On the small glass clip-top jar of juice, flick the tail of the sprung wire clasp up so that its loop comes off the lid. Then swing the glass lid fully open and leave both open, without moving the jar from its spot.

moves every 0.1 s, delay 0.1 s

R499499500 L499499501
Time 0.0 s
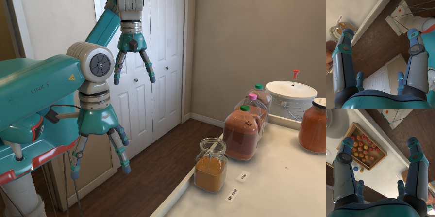C525 R466583363500600501559499581126t500427623i572500623m500572623r428500623e410546320 L478557433500600499441499419126t500573623i573500623m500427623r427500623e460511503

L507507500496499501500
L519519499491498502500
L528529499486497503500
L532535499483496503500
L533537499482496502500
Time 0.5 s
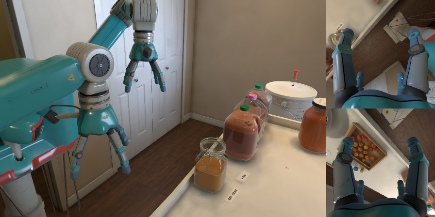C525 R466583363500600501559499581126t500427623i572500623m500572623r428500623e410546320 L487567432497599483444484419126t500573623i573500623m500427623r427500623e464517507

R499498501 L532536500483496502500
L530536501483495502500
L529536502482495502500
L527535504482494501500
L525535504483493500500
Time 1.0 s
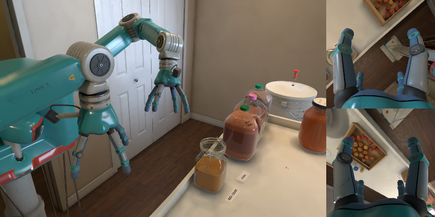C525 R466583363500600501559499581126t500427623i572500623m500572623r428500623e410546320 L506590432496586449454453425126t500573623i573500623m500427623r427500623e469536519

L521534505484492499500
L518531506484491498500
L515530507484490497500
L513528507486489496500
L510524507487488495500
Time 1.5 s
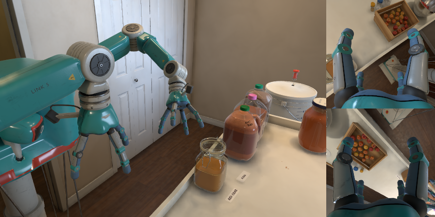C525 R466583364500600501559499581126t500427623i572500623m500572623r428500623e410546320 L515606434508569428463435434126t500573623i573500623m500427623r427500623e468544524

L507521507489486495500
L504519507490485495500
L502516506491485494500
L501514505492485494500
L500513504492484495500
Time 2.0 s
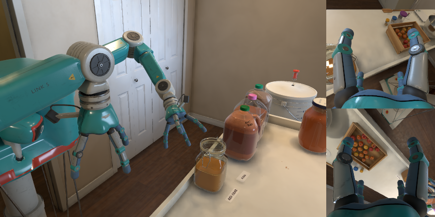C525 R466583364500600501559499581126t500427623i572500623m500572623r428500623e410546320 L519618437534552422473426439126t500573623i573500623m500427623r427500623e465552530

L500511503493484495500
L500510502493483495500e500520504
L500509501493483495500e500527504
L500508501494484495500e499534503
L500507500494484494500e497539503
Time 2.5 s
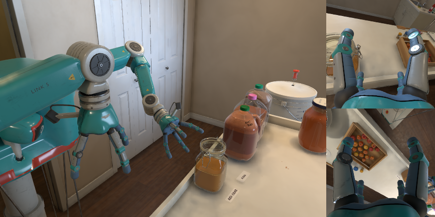C525 R466583363500600501559499581126t500427623i572500623m500572623r428500623e410546320 L520624438563536432485419443126t500573623i573500623m500427623r427500623e465567533

L499508499494483495500e496547499
L500507498494483495500e495549496
L501507497494483495500
L500506497494485496500
L500505497495487497500
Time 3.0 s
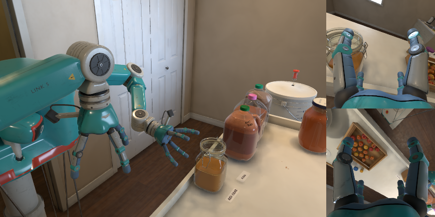C525 R466583363500600501559499581126t500427623i572500623m500572623r428500623e410546320 L520628437583524450494414449126t500573623i573500623m500427623r427500623e462589531

L500503498497491497500
hold
hold
hold
hold
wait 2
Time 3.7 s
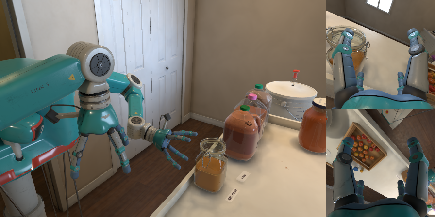C525 R466583363500600501559499581126t500427623i572500623m500572623r428500623e410546320 L520629436589519458496412452126t500573623i573500623m500427623r427500623e460600528

L500497501
hold
L499498501
hold
hold
L510508489500500499500
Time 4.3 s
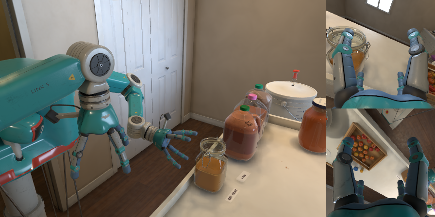C525 R466583363500600501559499581126t500427623i572500623m500572623r428500623e410546320 L520629436588519458496412452126t500573623i573500623m500427623r427500623e460600528

L520517478501500499500
L525518479502500498500
L524514487503501498500
L519507495
L515502500
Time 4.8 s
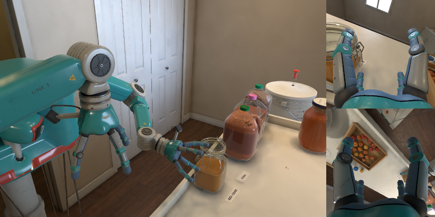C525 R466583363500600501559499581126t500427623i572500623m500572623r428500623e410546320 L531637428589518458493414449126t500573623i573500623m500427623r427500623e465609519

L511498503499500501500
L507495505497500502500
L504493506494500504500
L503491507491500506500
L504489508489500507500
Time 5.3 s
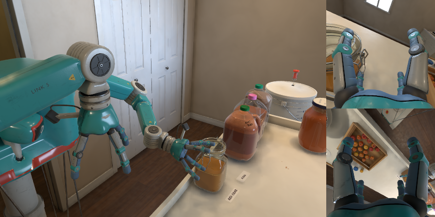C525 R466583363500600501559499581126t500427623i572500623m500572623r428500623e410546320 L536636430588520456498411455126t500573623i573500623m500427623r427500623e466607519

L504490508488500508500
L505491508487500508500
L505493508487500508500
L502497505490500507500m500503501
L500500502492500505500m500504502
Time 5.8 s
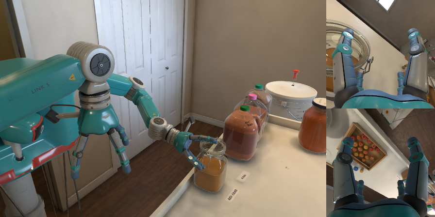C525 R466583364500600501559499581126t500427623i572500623m500572623r428500623e410546320 L539632434584522451512404477126t500573623i573500623m500425622r427500623e465602524

L499502500492500505500m500504502
L498502499492500506500m500505502
L499502500491499507500
L499500500489499509500m500507503
L499499500487500510500m500509503
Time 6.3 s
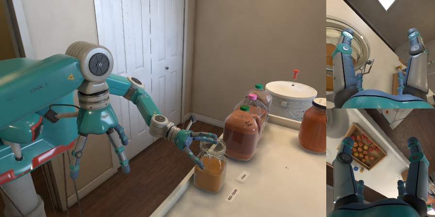C525 R465583364500600501559499581126t500427623i572500623m500572623r428500623e410546320 L539630434583522449518402488126t500573623i573500623m500422621r427500623e463603524

L499498500487500510500m500510504
L499494501490500508500i498500501
L498490500i497500501m500502501
L496488496499500502500m500500501
L494486492504499498500m500499500
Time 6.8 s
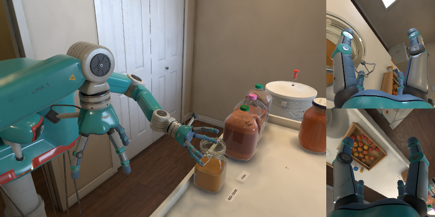C525 R466583364500600501559500581126t500427623i572500623m500572623r428500623e410546320 L539625433581523446528404500126t500573623i572500623m500430624r427500623e464599526

L493485492506500496500i501500500m500499500
L495484495507500495500i501500500
L497484498507500495500m500499499
L498486500506500496500
L494493500505500497500
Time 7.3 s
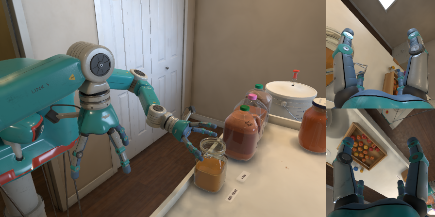C525 R466583363500600501559499581126t500427623i572500623m500572623r428500623e410546320 L537618431583523449521403490126t500573623i573500623m500428624r427500623e468594525

L490501501504500497500
L486504508504500497500
L485505515503500498500
L491504518503500498500e486496512
L500503518504500498500
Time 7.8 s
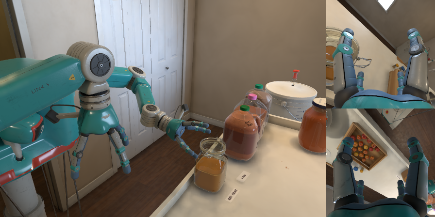C525 R466583363500600501559499581126t500427623i572500623m500572623r428500623e410546320 L531620435584523450516403482126t500573623i573500623m500428623r427500623e466591528

L507501514
L509499510
L506499505
L502499502500500499500
hold
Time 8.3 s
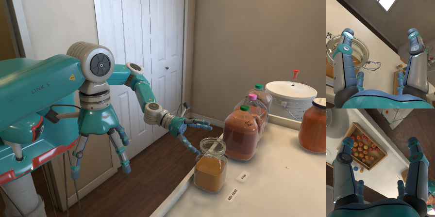C525 R466583363500600501559499581126t500427623i572500623m500572623r428500623e410546320 L534621441584523451514403479126t500573623i573500623m500428623r427500623e463588531

L499498500
L500498500
L503498501
L506498503
L506498503
L504498503
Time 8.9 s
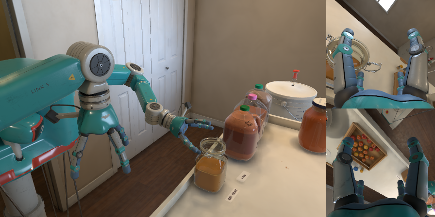C525 R466583363500600501559499581126t500427623i572500623m500572623r428500623e410546320 L536620441584523451514403479126t500573623i573500623m500428623r427500623e463588531

L501497501
L500495500
L499492500
L499491501
L500489501
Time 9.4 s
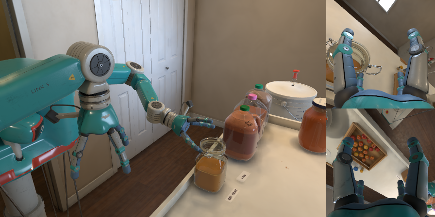C525 R466583363500600501559499581126t500427623i572500623m500572623r428500623e410546320 L537619442584523451514403479126t500573623i573500623m500426622r427500623e464586531

L500487501500500500500
L501485502m500502501
L502484504
L504482507m500503502
L507481509
